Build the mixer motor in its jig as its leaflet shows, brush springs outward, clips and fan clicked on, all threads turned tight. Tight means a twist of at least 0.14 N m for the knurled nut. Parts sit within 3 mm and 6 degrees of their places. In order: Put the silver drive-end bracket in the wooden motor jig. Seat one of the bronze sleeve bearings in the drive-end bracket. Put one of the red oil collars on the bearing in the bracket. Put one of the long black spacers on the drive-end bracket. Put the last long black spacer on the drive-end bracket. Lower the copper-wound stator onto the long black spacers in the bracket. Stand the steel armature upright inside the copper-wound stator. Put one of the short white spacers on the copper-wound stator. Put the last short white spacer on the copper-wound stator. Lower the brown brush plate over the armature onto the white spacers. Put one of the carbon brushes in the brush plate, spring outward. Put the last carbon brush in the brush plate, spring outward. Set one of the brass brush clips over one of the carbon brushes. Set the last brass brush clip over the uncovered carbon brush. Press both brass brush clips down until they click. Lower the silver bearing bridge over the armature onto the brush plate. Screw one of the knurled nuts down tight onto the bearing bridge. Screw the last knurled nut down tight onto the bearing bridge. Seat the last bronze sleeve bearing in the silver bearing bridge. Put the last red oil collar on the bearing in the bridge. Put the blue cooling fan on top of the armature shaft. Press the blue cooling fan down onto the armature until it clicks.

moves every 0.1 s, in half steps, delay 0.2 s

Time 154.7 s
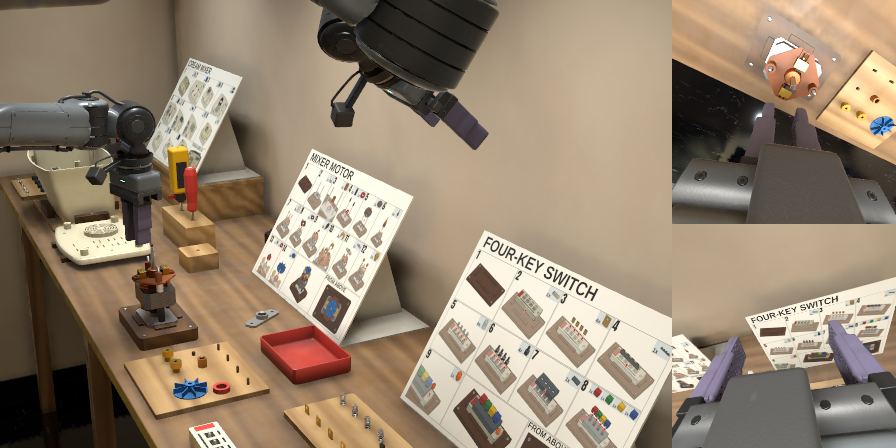C518 R538560546567565536541509409094e516516444 L409632645499600500578501438025e363563571

L510500504502434498500
L510500506500434498500
L510500506500434500500
L510502504500434500500
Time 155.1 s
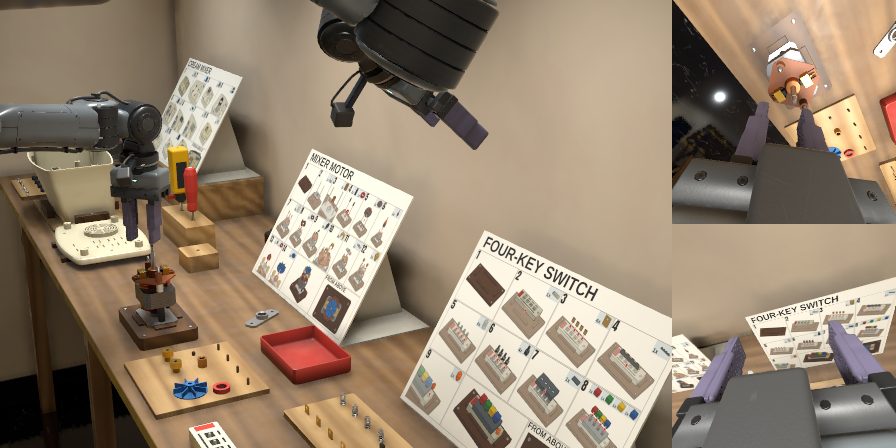C518 R538560546566565536541509409094e516516444 L411632646499600500599501485034e365563570

L510510504502434498500
L510520504502440498500
L506540502500464500500
L502556502
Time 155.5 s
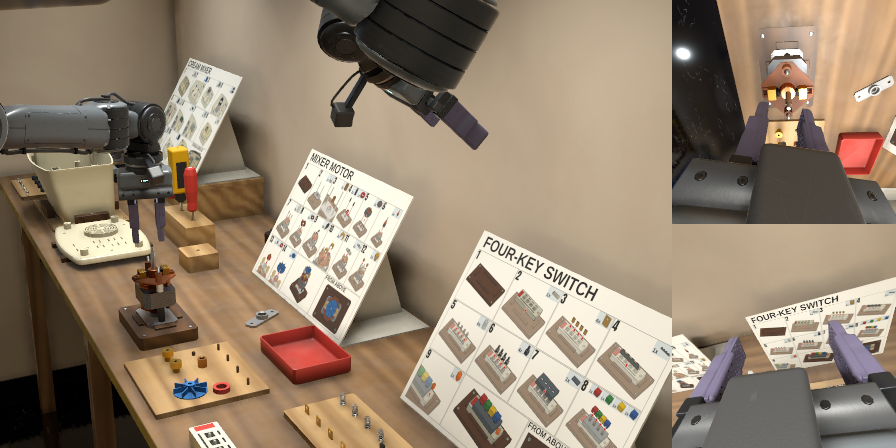C518 R538560546566565536541509409094e516516444 L413634647500600500594500535034e367563571

L498550500e499500514
L498532500502500500500
L500520502
L502516500
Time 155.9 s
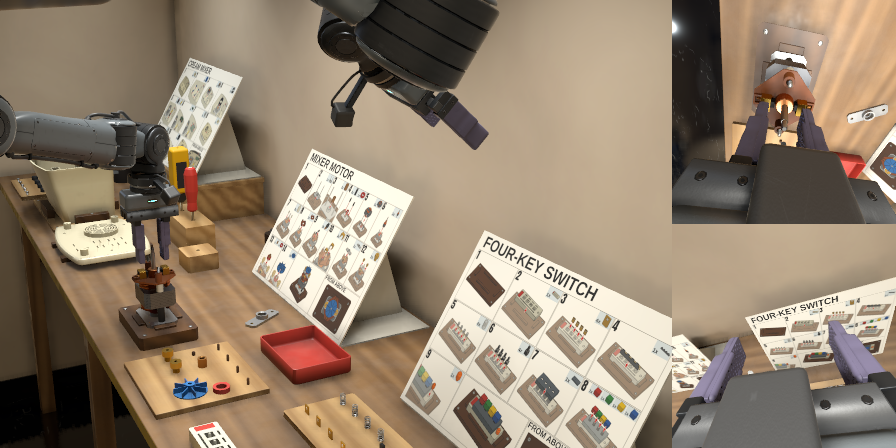C518 R538560546566565536541509409094e516516444 L414644647500600500590500545034e367563574

L502514500
L498514500
L498520498
L498524496
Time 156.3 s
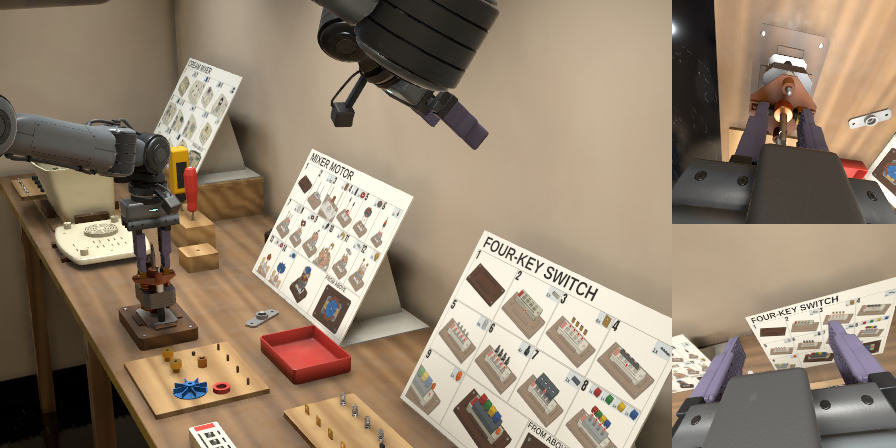C518 R538560546566565537541509409094e516515444 L414647647500600500589500545034e368563574

L496524496
hold
hold
L494520492
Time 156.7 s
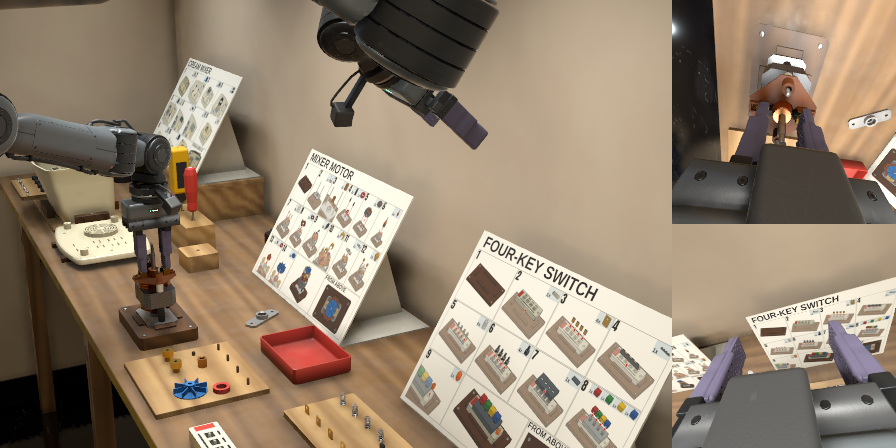C518 R538560546566565536541509409094e516515444 L414647648500600500590500545034e368563575

L494516490
L494504490
L494488492
L498462494
L506442502500504500500
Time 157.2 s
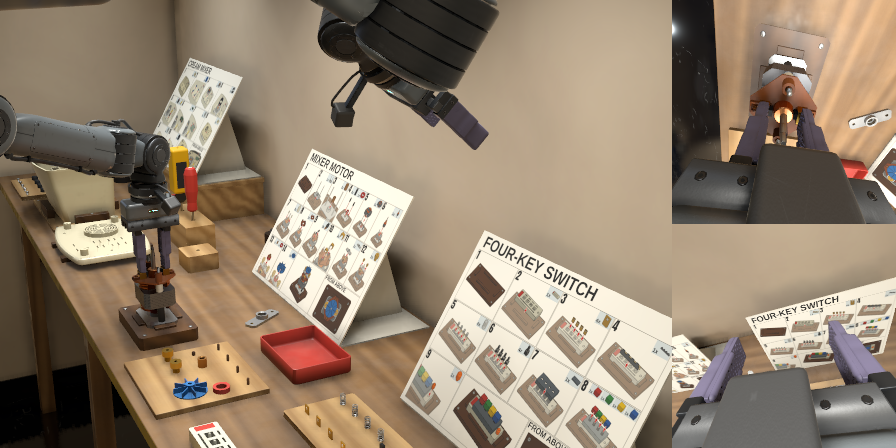C518 R538560546567565536541509409094e516516444 L413646646500600500589500545034e367563573

L530452505498518500500
L556470511498534500500
L579490518500548500500
L591506520500556500500
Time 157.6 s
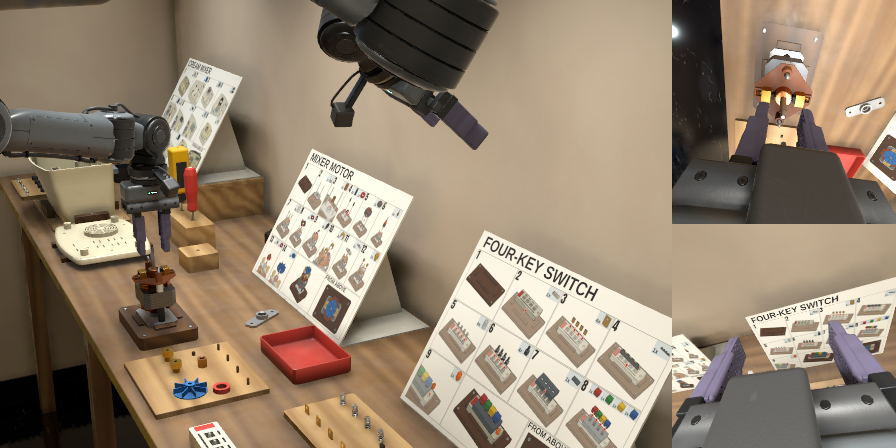C518 R538560546566565536541509409094e516516444 L418637647500600500593500536034e369563575

L595516521500558500503
L595518521500558500500
L593520520500558500500
L591520520500556498500
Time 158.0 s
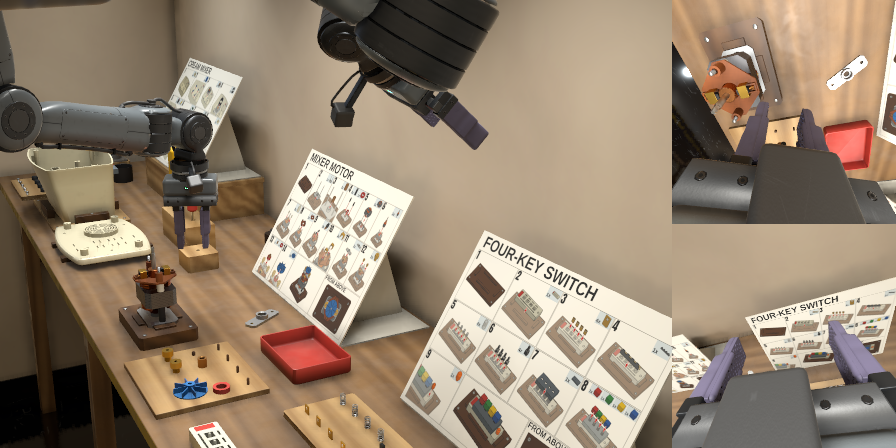C518 R538560546567565536541509409094e516516444 L438638651500600500600500494035e379561590

L579516518500550498500
L567514513500542500500
L548510508500530500500
L530504507500518498500
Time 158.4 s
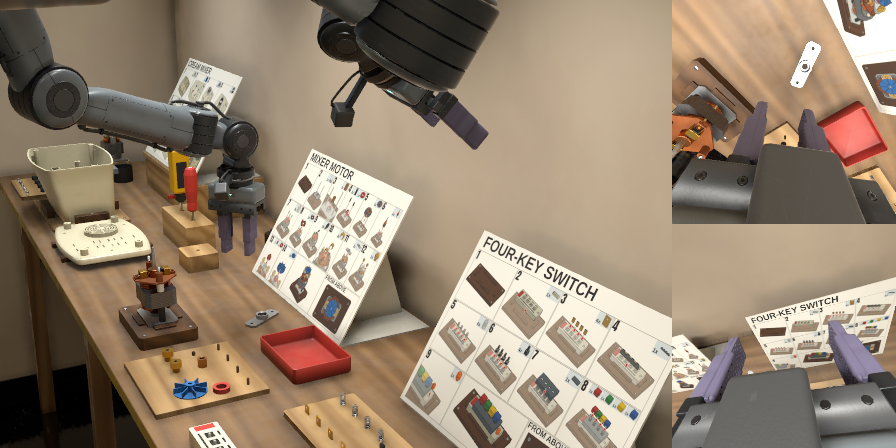C518 R538560546567565536541509409094e516516444 L456642655499600500589500455037e393554604

L512502503500508498500
L504502500
hold
hold
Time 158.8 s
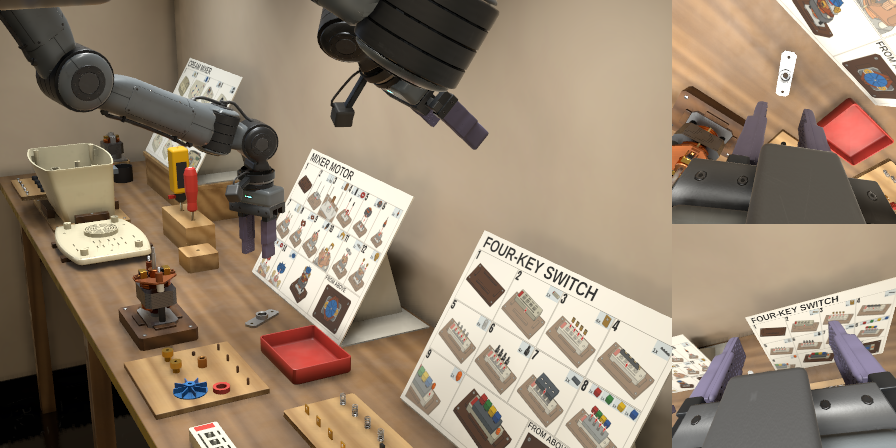C518 R538560546566565536541509409094e516516444 L462643657500600500583500445037e397551607

hold
R500508500e500506500 L500508500e500506504
R500520500e500520500 L500520500e500520504
R500534500e500532500 L498534500e500534502
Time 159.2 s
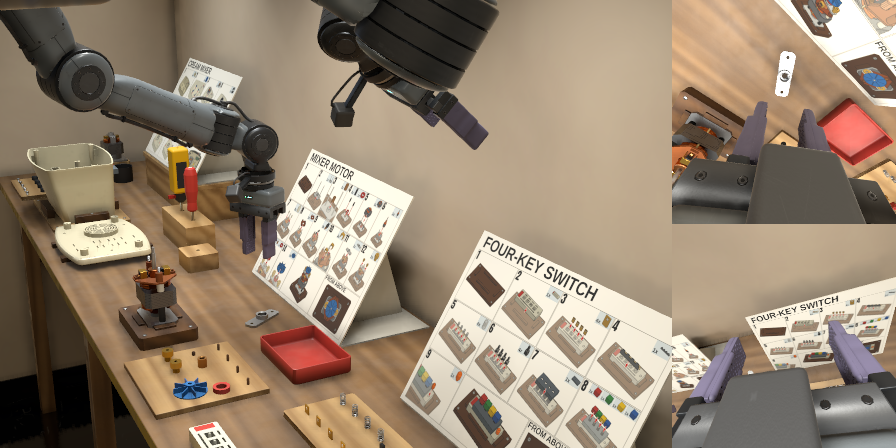C518 R538561546566565536541509409094e516516444 L462644657500600500583500445037e397552607

R500546500e502530494 L498546500e502538502
R500552498e503524488 L500552500e506536504
R500546498e500530492 L500546500e504538502
R500540500e500538498 L500538500e500540500
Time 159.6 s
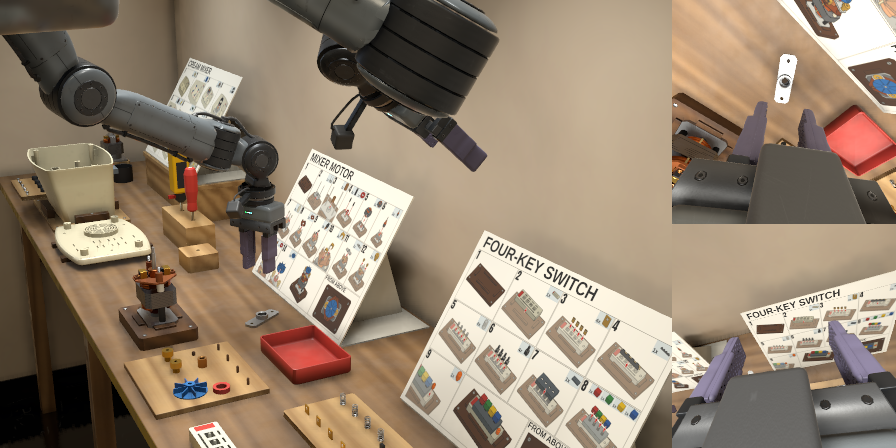C518 R538572546567565536541509409094e516522442 L462655657500600500583500445037e398559608

R498538502e500540500 L500536500e500540500
R500538500e500538500 L500538500e500538500
R500538500e500538500 L500538500e500540500
R500538500e500540500 L500538500e500540500
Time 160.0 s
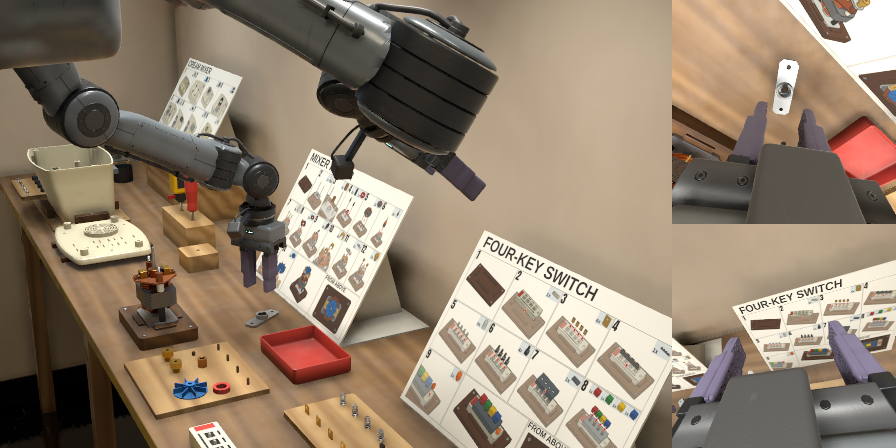C518 R538579546566565536541509409094e516531442 L462663657500600500583500445037e398568608

R500538500e500538500 L500538500e502540500
R500538500e500538500 L500538500e502538500
R500534500e500542502 L500534500e500540498
R500526500e497554512 L500524500e494542496
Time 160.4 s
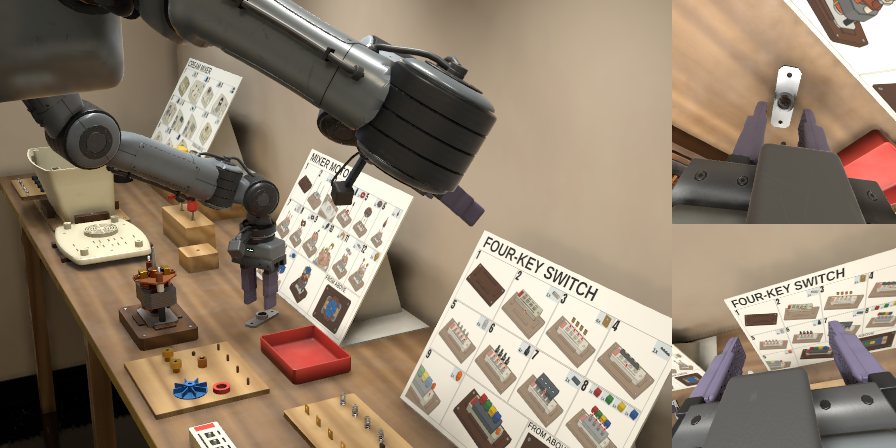C518 R538588546566565536541509409094e516539442 L462671657500600500583500445037e398577608

Re498536510 L500510500e494526498
Le500506500
hold
hold
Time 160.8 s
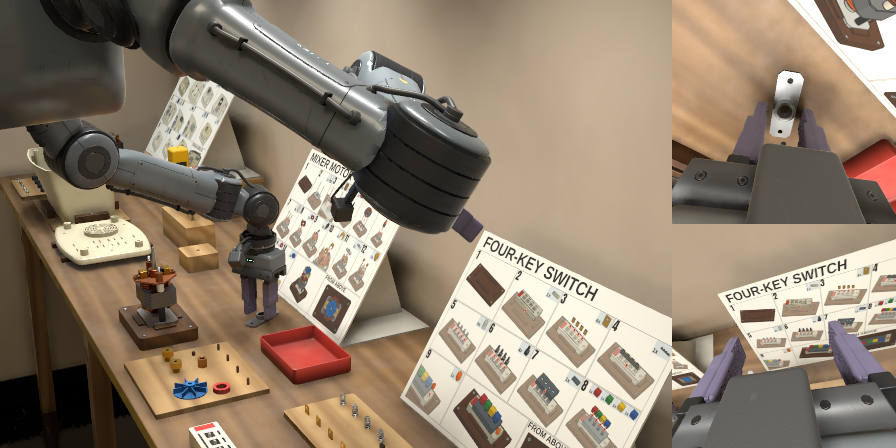C518 R538591546566565537541509409094e516546444 L462674657500600500583500445037e397582607

hold
L502506504
L502512506500500500475
L502508506
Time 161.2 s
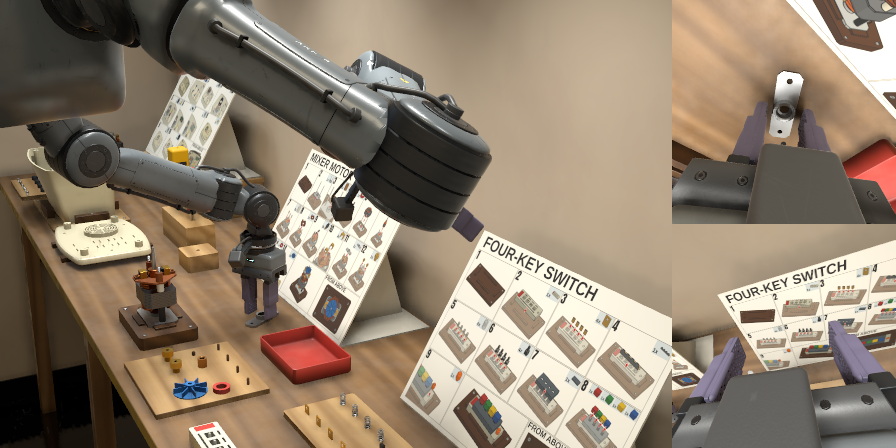C518 R538591546566565536541509409094e516546444 L462675657500600500583500445037e398581608

hold
L500500500
hold
hold
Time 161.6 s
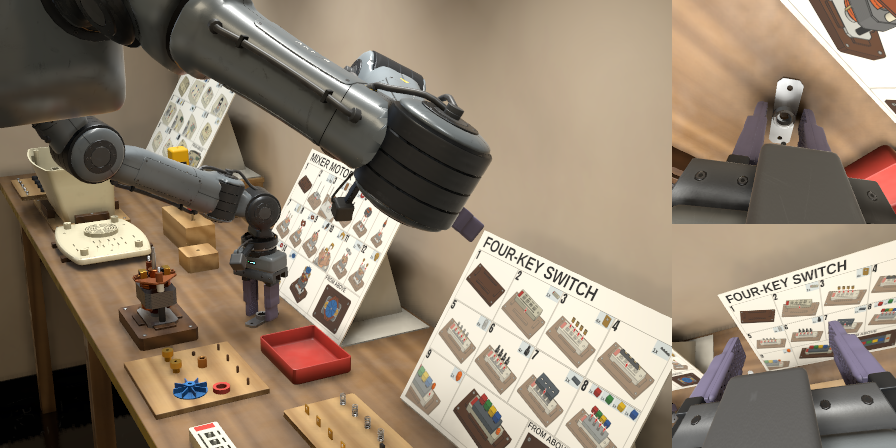C518 R538591546566565536541509409094e516546444 L463676658500600500583500445029e399581609

hold
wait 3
R500496500 L500498500
R500486500e500488502 L500488500e500488500
R500474500e500468498 L500472500e502470500
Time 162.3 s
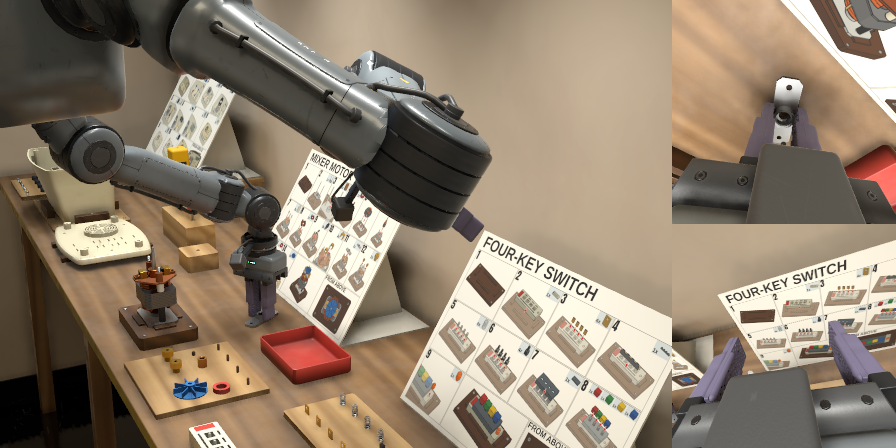C518 R538591546566565536541509409094e516547444 L462676658500600500583500445023e398581608

R500460500e500462502 L502458500e500460500
R500450500e497474512 L500450500e496462498
R498450502e497476512 L498450500e496462498
R498456500e498468506 L500454500e498460498
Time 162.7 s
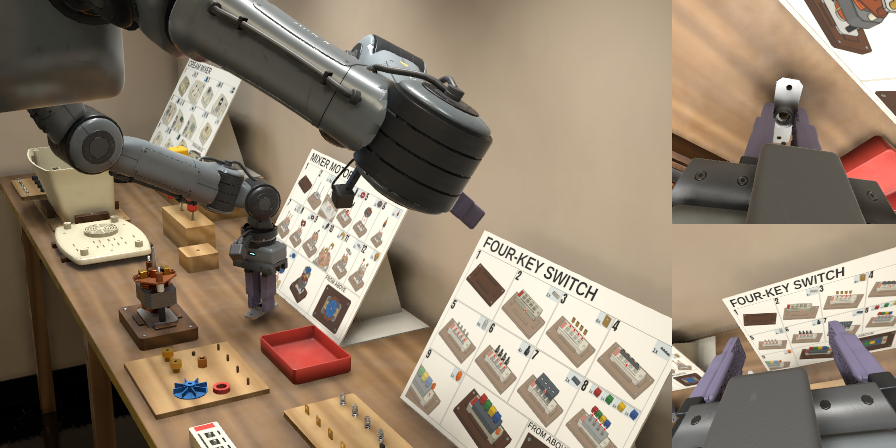C518 R538584546567565536541509409094e515540445 L463668657500600500583500445023e398574608

R502458500e500462502 L500460500e502458500
R502458500e500462502 L500460500e500460500
R500460500e500460500 L500460500e500460500
R498462500e500460500 L500460500e500460500
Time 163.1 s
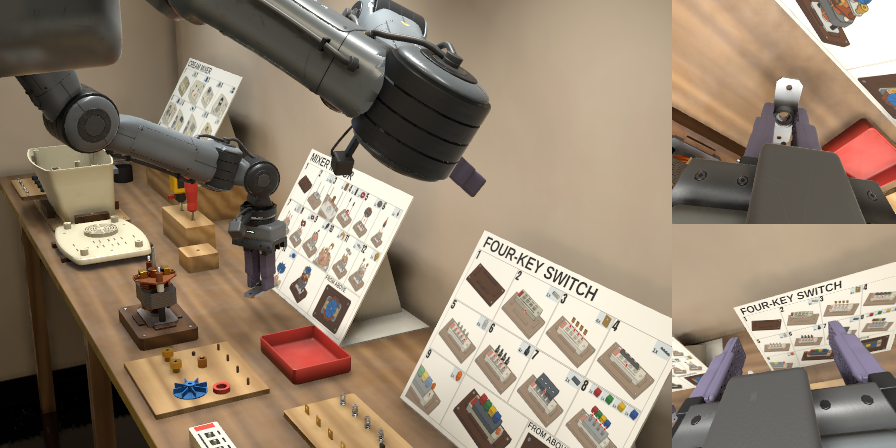C518 R538573546567565537541509409094e515532446 L462658657500600500583500445023e398565608

R500462500e500462500 L500460500e500460500
R500460500e500460500 L500462500e502460500
R500466500e502450494 L500466500e504458502
R500476500e505440484 L500476500e508456506
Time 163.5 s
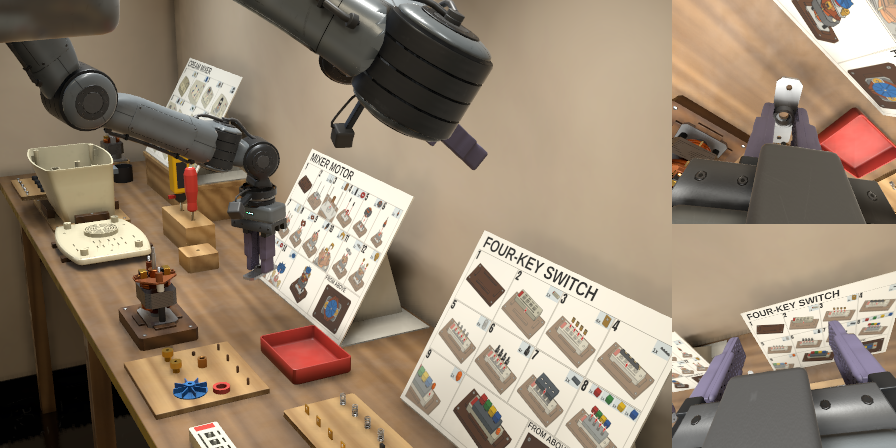C518 R538564546567565537541509409094e515523446 L462649658500600500583500445023e398556608

hold
L500498500
hold
hold
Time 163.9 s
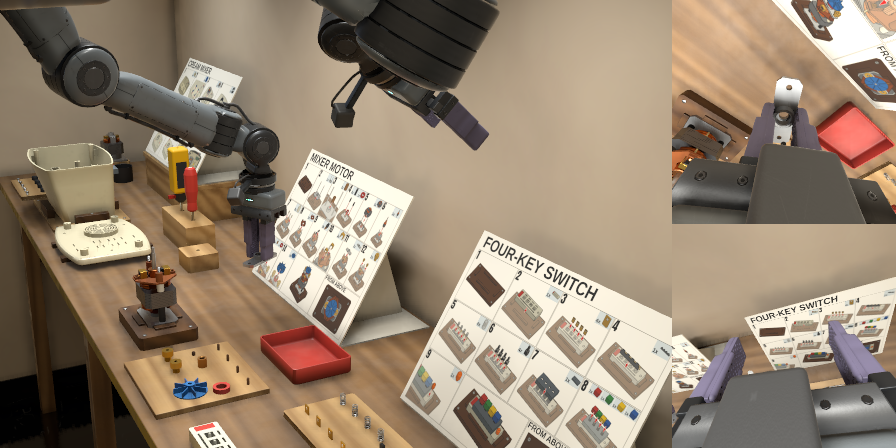C518 R538561546566565536541509409094e516516444 L462645658500600500583500445023e399550609

hold
R500498500 L488494497500492500500
L472490495500484500500
L452486490500474500500
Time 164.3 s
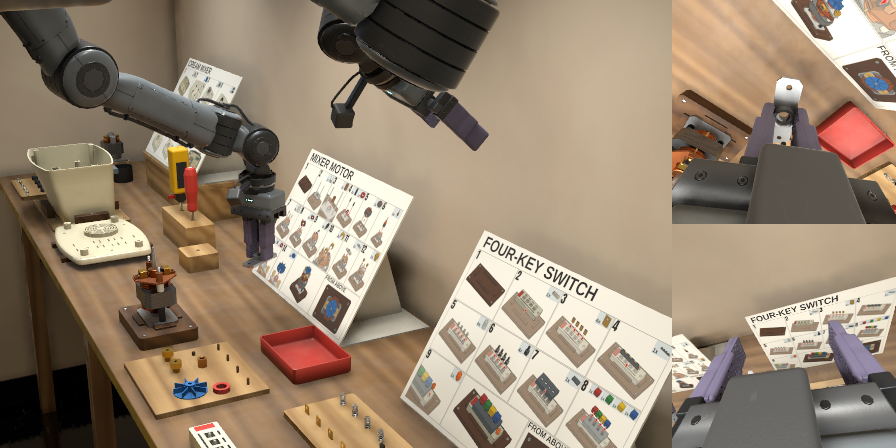C518 R538560546566565536541509409094e516516444 L462645657500600500584500445023e397551608

L441480487500464500500
L425476482500454500500
L415472482500448502500
L411472482500446502500
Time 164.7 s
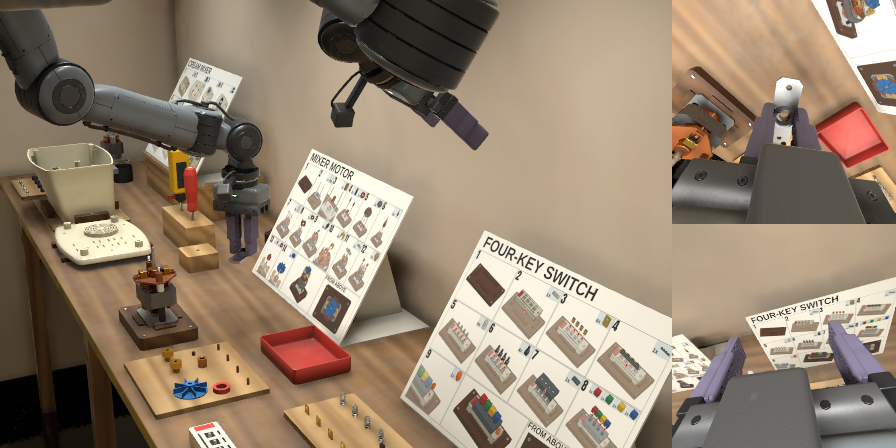C518 R538560546566565537541509409094e516516444 L451641655500600500594500466023e385559597

L413470480500444500500
L411470480500444500500
L415474480500446502500
L425482484500454502500
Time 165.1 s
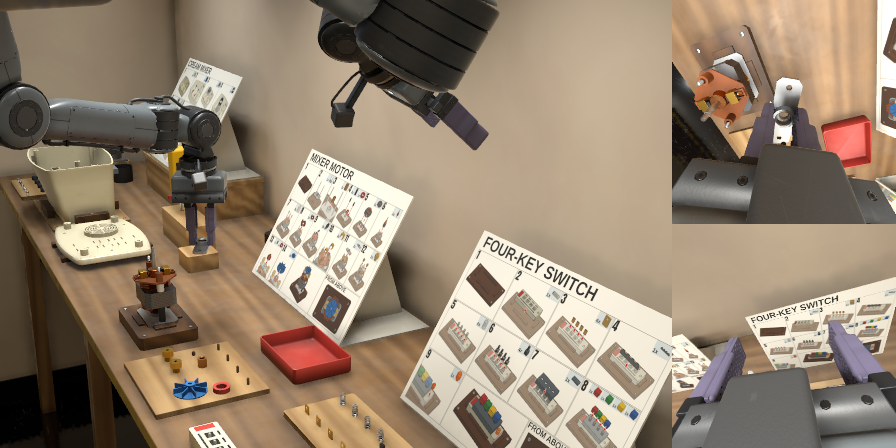C518 R538560546566565537541509409094e516516444 L431634651500600500600500507023e372563581

L439492487500462500500
L458504490500474500500
L476512495500484500500
hold
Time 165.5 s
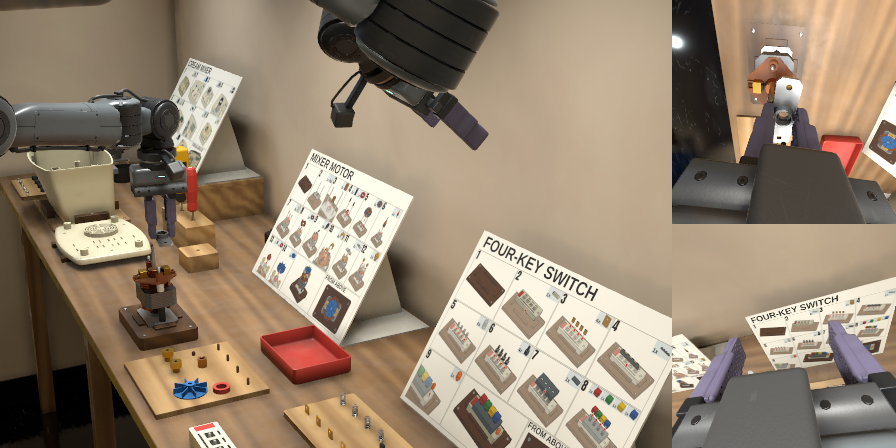C518 R538560546566565536541509409094e516516444 L416631648500600500592500539023e367564572

L498504500
hold
hold
hold
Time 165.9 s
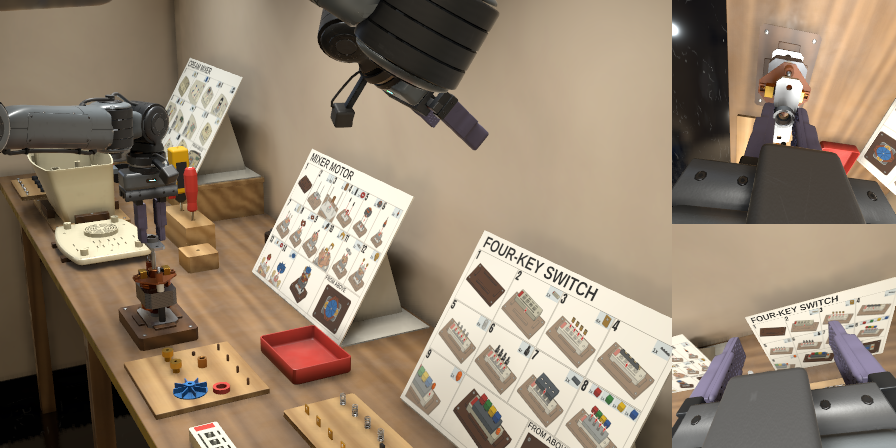C518 R538560546566565536541509409094e516516444 L414633647500600500590500543023e366563571

L500506500
L500512500
L500518500
L500520500
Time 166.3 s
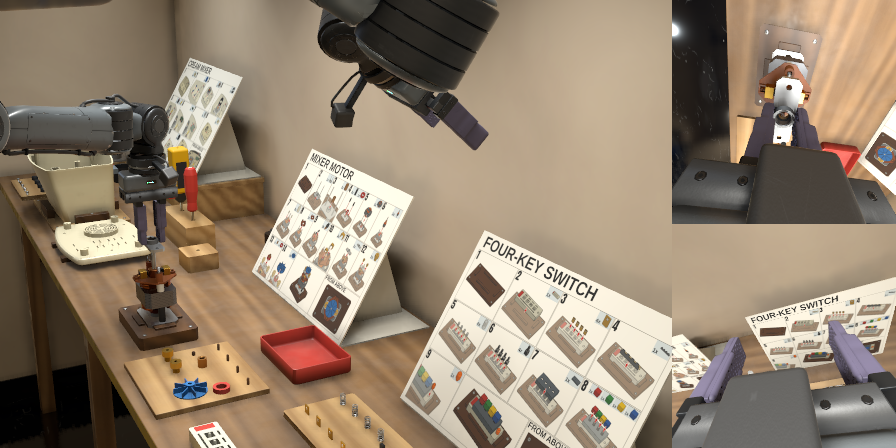C518 R538560546566565536541509409094e516516444 L414635647500600500590500543023e366563572

L500526500
L500530500
L500526500
L500520500
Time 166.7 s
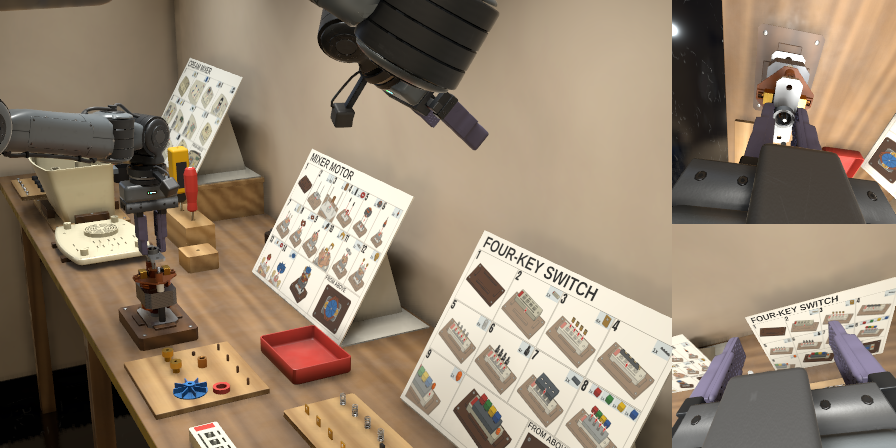C518 R538560546566565536541509409094e516516444 L414640647500600500590500543023e367564573

L500516500
L500514500
L498508500
hold
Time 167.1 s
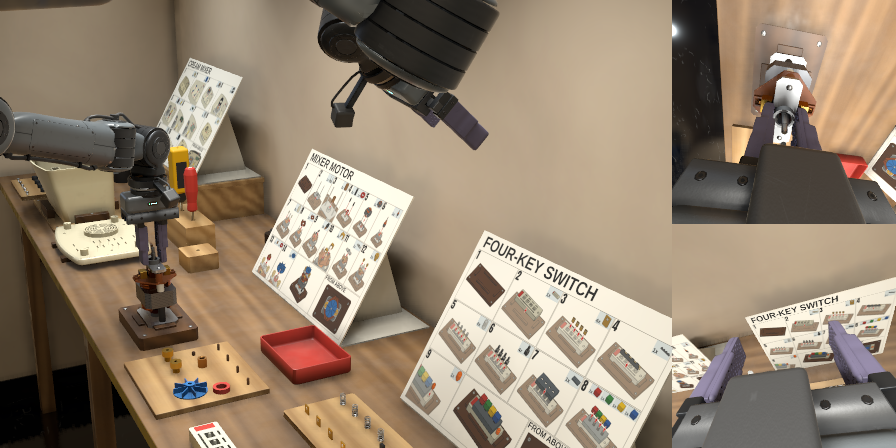C518 R538560546566565536541509409094e516516444 L414644647500600500590500543023e368564574

hold
L500502498500500502510
L500502498500500502506
hold
hold
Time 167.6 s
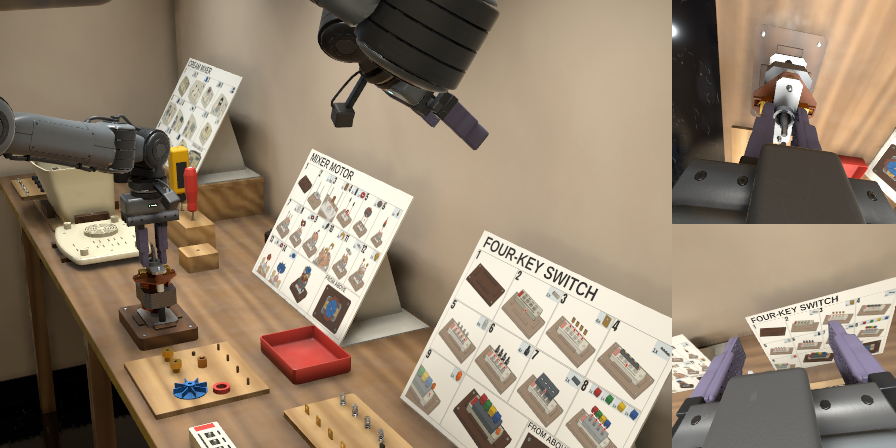C518 R538560546566565536541509409094e516516444 L414644647499600501590500543023e367564574

hold
L500498502
L500490502
L500478500
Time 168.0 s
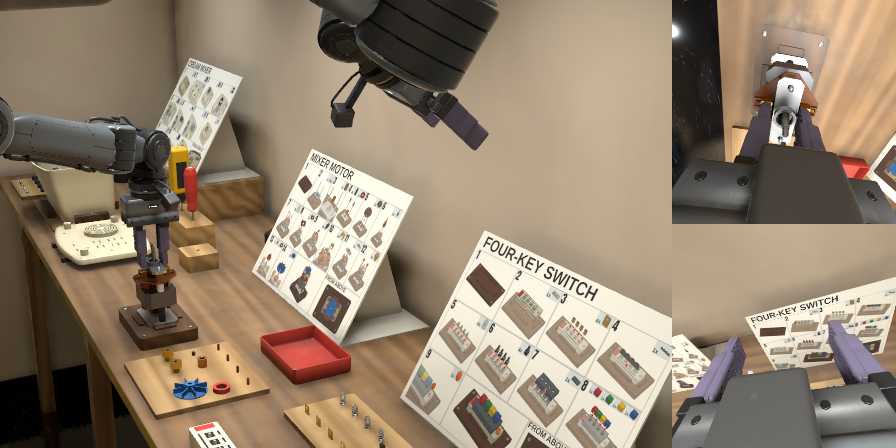C518 R538560546566565536541509409094e516516444 L414645647499600500590501543029e367564574

L500460500
L500444498
L505454482498502500500
L514486453498508500500
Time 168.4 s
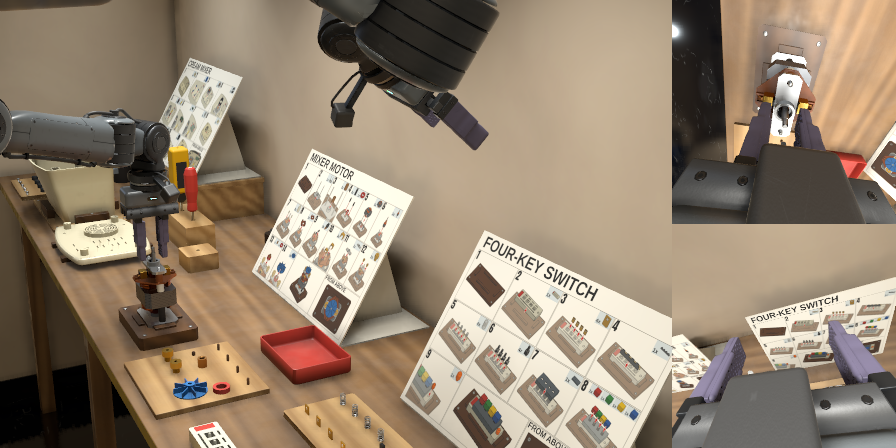C518 R538560546566565536541509409094e516516444 L414638647499600501590500543029e366563572

L521522433500514500500
L521550427500514500500
L521566431500512500503
L521572433500512500500
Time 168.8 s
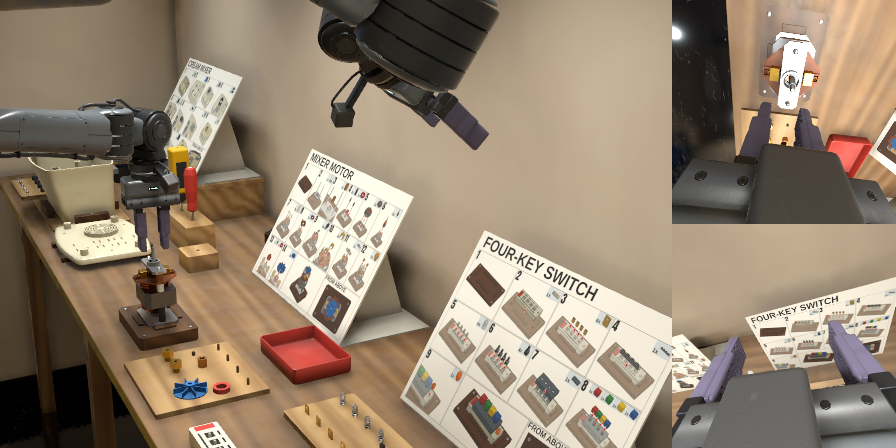C518 R538560546566565536541509409094e516516444 L417637636499600500593501537029e362563567

L519574433500514500500e490498500
L519574433500514498500e496500504
L519570439500512498500
L517560447498510500500
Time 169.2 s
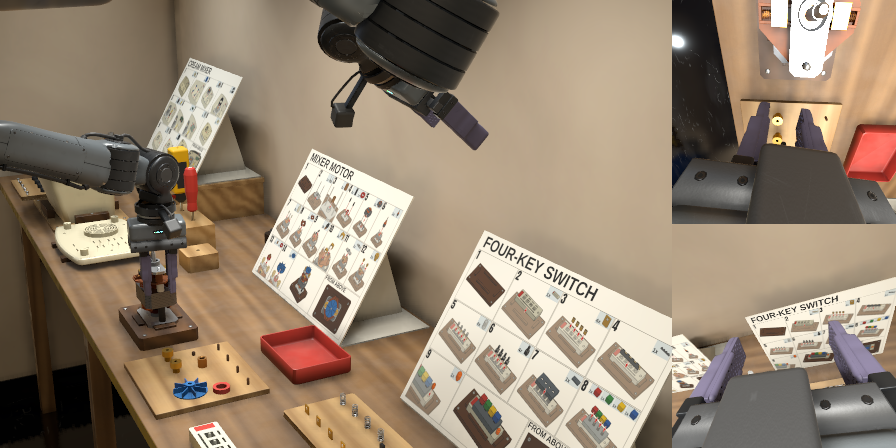C518 R538560546566565536541509409094e516516444 L422656619499600500597501526032e359563567

L514544461500506500500
L509530472500504498500
L505518484500504498500
L502506494500502500500
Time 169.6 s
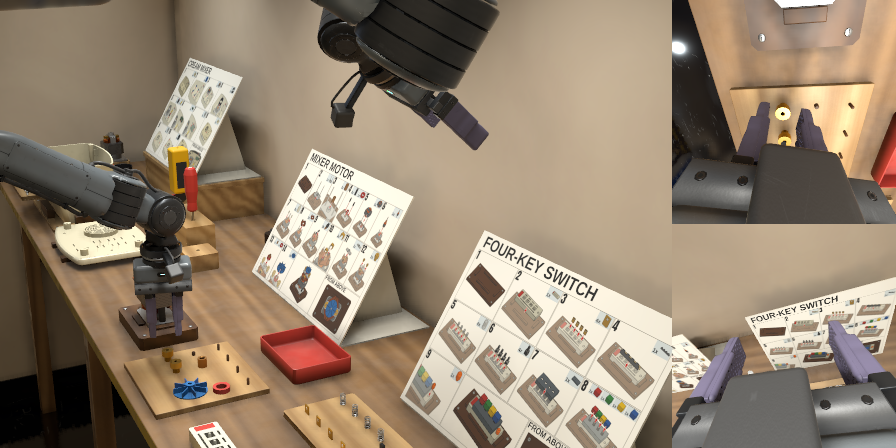C518 R538560546567565536541509409094e516516444 L425666610499600500598501521032e362563567

L500500500
hold
hold
L500510500
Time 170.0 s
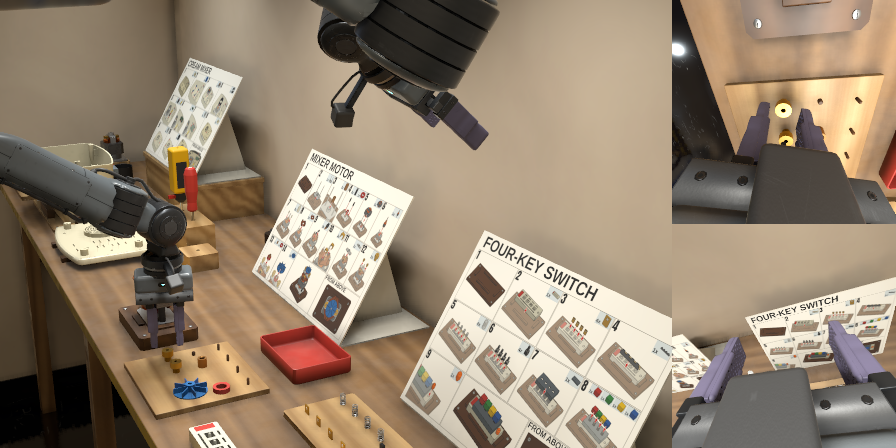C518 R538560546566565536541509409094e516516444 L425667609499600500598501520032e362563567

L500522500
L500524500
L500518500
L500510500
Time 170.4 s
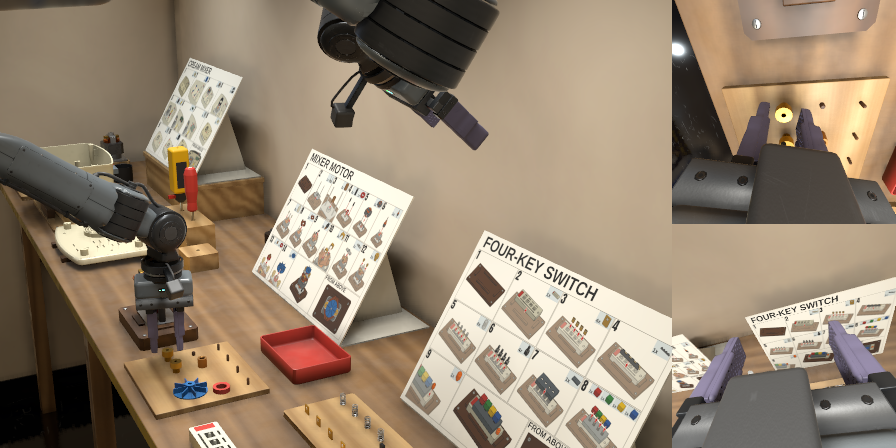C518 R538560546567565536541509409094e516516444 L425671609499600500598501520032e364563568

hold
hold
L498500500500500500477
hold
L500500500
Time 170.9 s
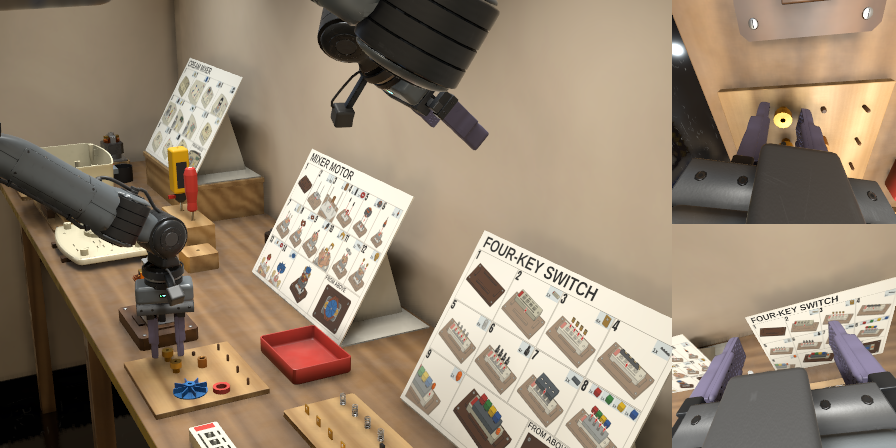C518 R538560546566565536541509409094e516516444 L425672609499600500598501520032e365563569

hold
hold
hold
hold
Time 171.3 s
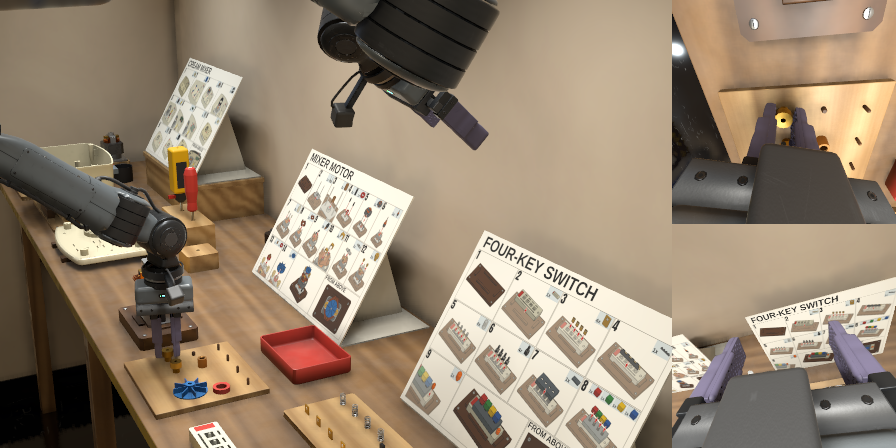C518 R538560546566565536541509409094e516516444 L425672609499600500598501520019e365563569

hold
L500484502
L498468506500496500500
L493450520500482500500
L488436533500466500500
L484426549500452500500
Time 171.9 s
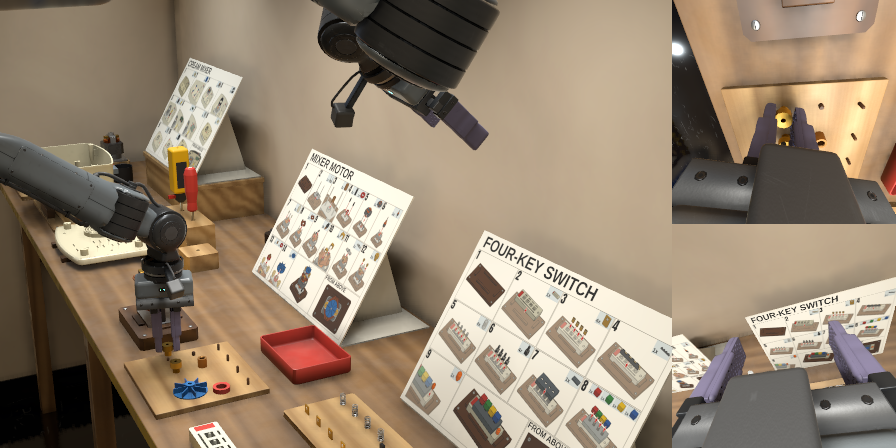C518 R538560546566565536541509409094e516516444 L425667610499600500597501523019e362563566

L481422557500442500500
L481420561500440500500
L479420561500440502500
L477422565500436502500
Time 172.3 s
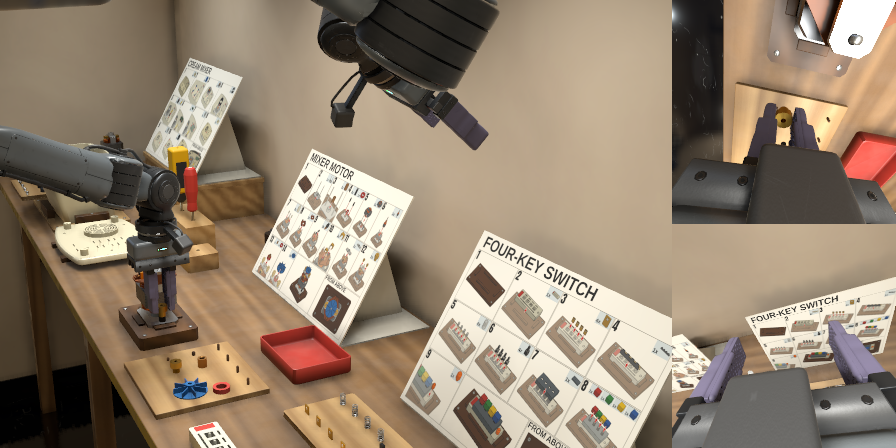C518 R538560546566565537541509409094e516516444 L421650622500600500582500557019e362562561

L477426569500434502500
L479440571500432500500
L479456571500432500500
L477478569500432502500
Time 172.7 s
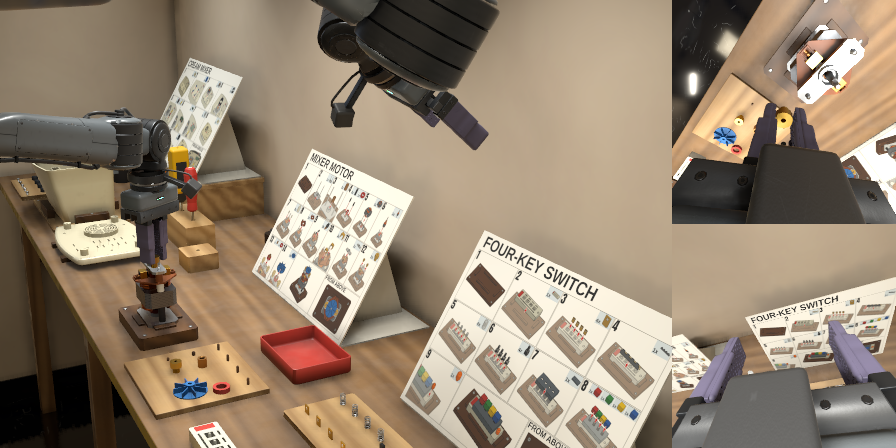C518 R538560546566565537541509409094e516516444 L416634636500600500545500589019e365563566

L477498569500434502500
L483524555500448500500
L488544535500464500500
L493544516500482502500
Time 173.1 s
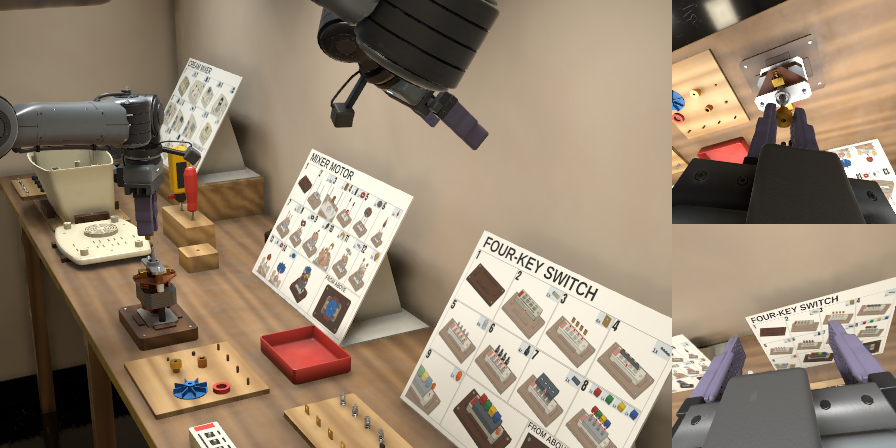C518 R538560546567565537541509409094e516516444 L411632652500600499492501600019e373563575

L498532506
L500516502e500500496
L500506498
hold
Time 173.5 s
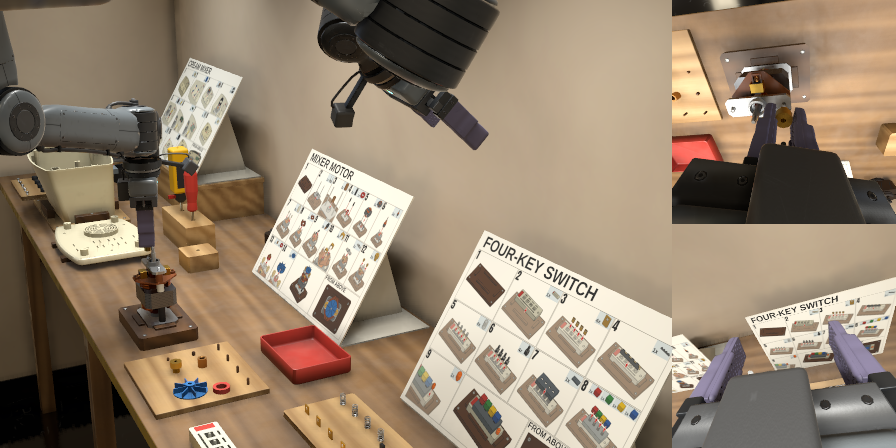C518 R538560546567565536541509409094e516516444 L410639655499600499483501599019e377563576

hold
hold
L500502498502500500500
L502504498
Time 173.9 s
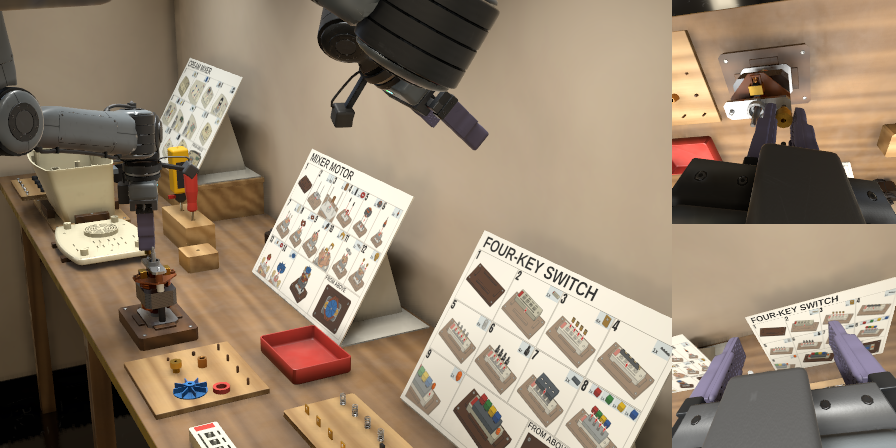C518 R538560546566565536541509409094e516516444 L410639654499600499484501599019e377563576

L502508500
L500510502
L500508500
L500506498
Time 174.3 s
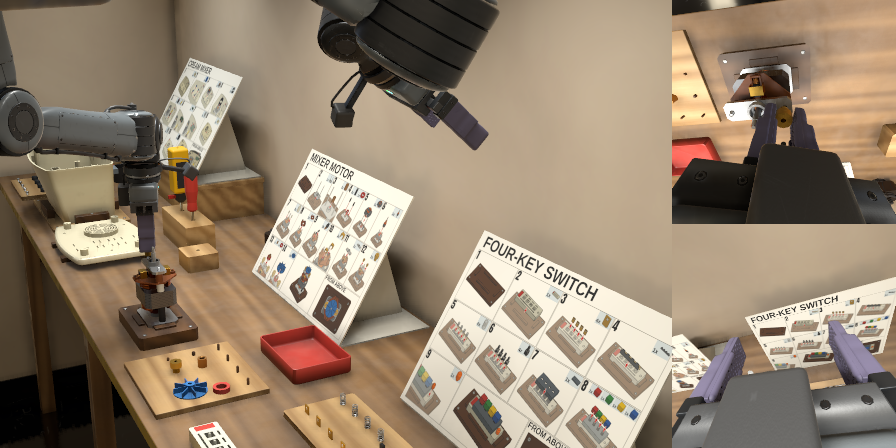C518 R538560546566565536541509409094e516516444 L410641655499600500484500599019e378563576

hold
hold
L500502498500532500500
L500502498500564500500
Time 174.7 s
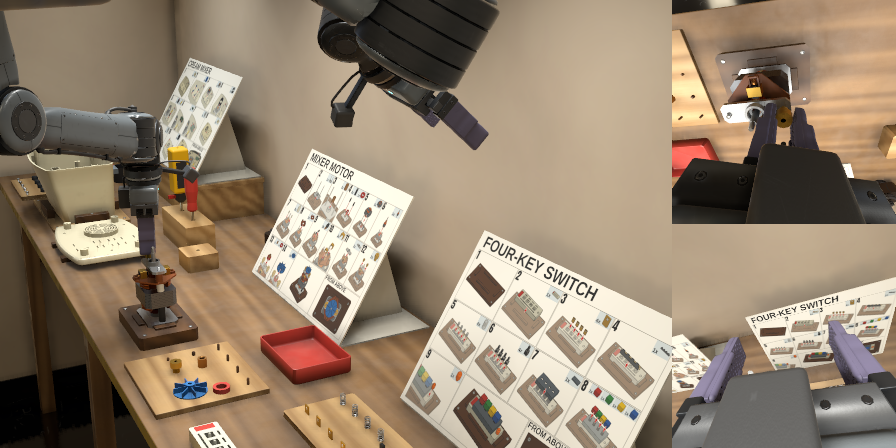C518 R538560546566565536541509409094e516516444 L410641655499600500484500599019e378563576

L500502498500586500500
L500502498500600500500
L500502498500604500500
L500502498500604500500
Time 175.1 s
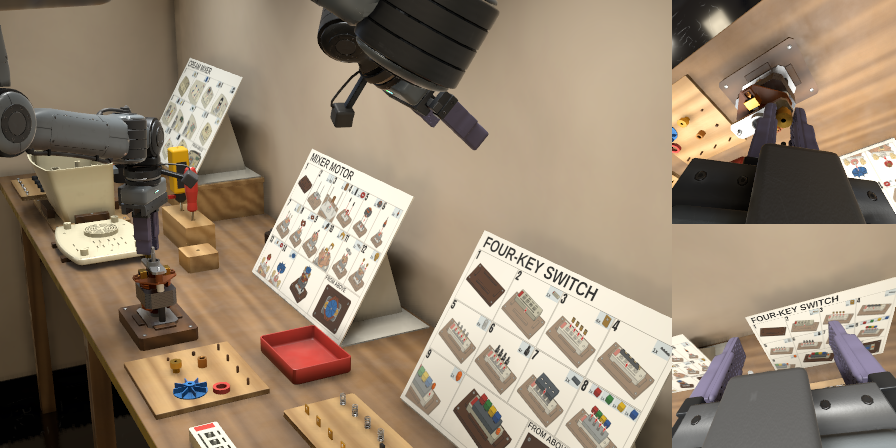C518 R538560546566565537541509409094e516516444 L410641655499600500544500590019e373563576

L500502498500604500500
L500502498500604500500
L500502498500604502500
L500502498500604502500
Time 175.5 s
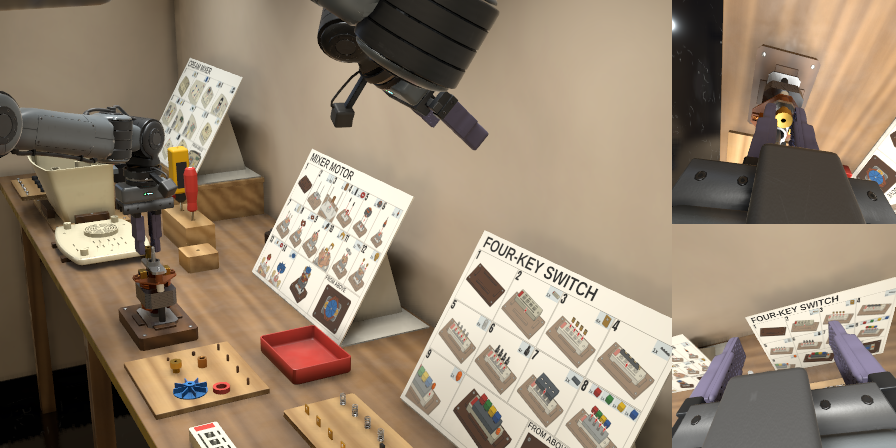C518 R538560546566565537541509409094e516516444 L410641655500600501595500531019e368563578

L500502498500604500500
L500502498498604500500e478496533
L500502498498604502500
L500502498500602502500
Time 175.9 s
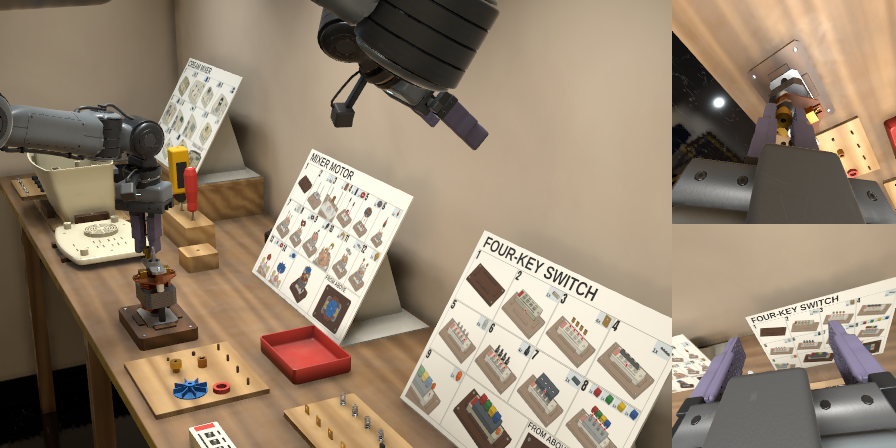C518 R538560546566565537541509409094e516516444 L410641655500600501588500453019e363563583

L500502498500602500500
L500502498500604500500
L500502498500604500500
L500502498500602500500
